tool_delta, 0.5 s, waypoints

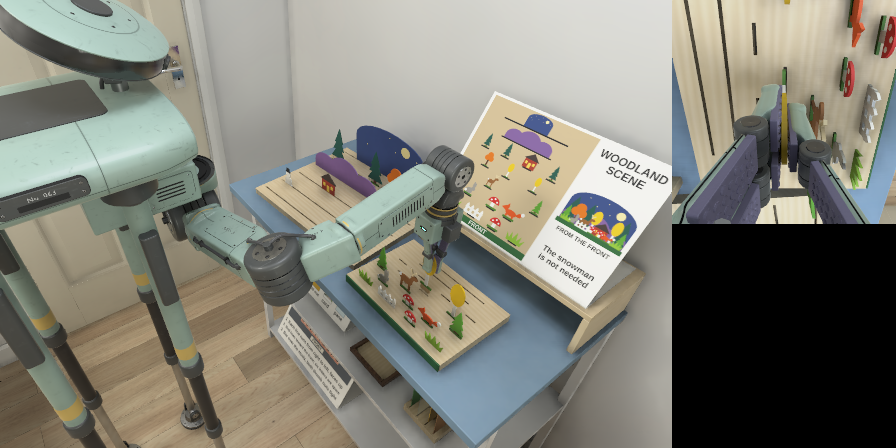R 212 706 724, 0 100 0, -81 0 -59, 2. Base. Camera 824, 1 63 77, 100 -1 0

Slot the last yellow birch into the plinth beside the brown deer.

R500502511500500500498 B500500500
